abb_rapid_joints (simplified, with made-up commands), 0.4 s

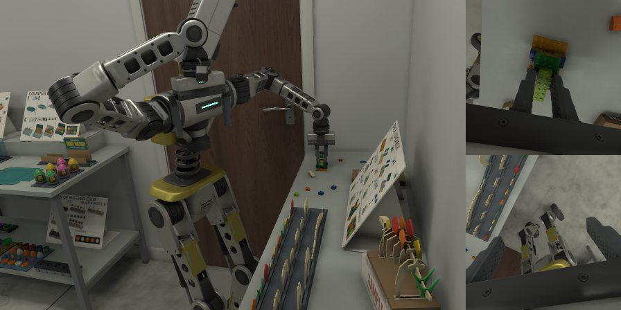R joints 137 58 -100 109 -56 110 -101, 340 -259 418, 0 0 -100, -41 -91 0, 110. L joints 91 107 -119 107 80 -63 -64, 233 522 41, 0 0 -100, 92 40 0, 22. Torso joints 440. Base. Camera 950 -854 651, -62 70 -34, 77 63 -10
T_ROB_R: MoveAbsJ [137.0,58.4,-100.2,108.8,-56.5,110.1,-101.5], v10, fine, tool0;
T_ROB_R: g_MoveTo 110.0;
T_ROB_L: MoveAbsJ [90.8,107.4,-119.2,107.3,80.5,-63.1,-64.1], v10, fine, tool0;
T_ROB_L: g_MoveTo 21.5;
Set_torso [440.3];
Set_base [0.0,0.0,0.0];

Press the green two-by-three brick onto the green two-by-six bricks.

T_ROB_R: MoveAbsJ [137.0,58.3,-100.2,108.7,-56.4,110.1,-101.5], v10, fine, tool0;
T_ROB_L: MoveAbsJ [91.7,110.2,-114.8,104.9,77.8,-71.1,-54.4], v150, fine, tool0;
T_ROB_L: g_MoveTo 29.5;
Set_torso [439.5];
Set_base [0.0,-0.1,0.0];
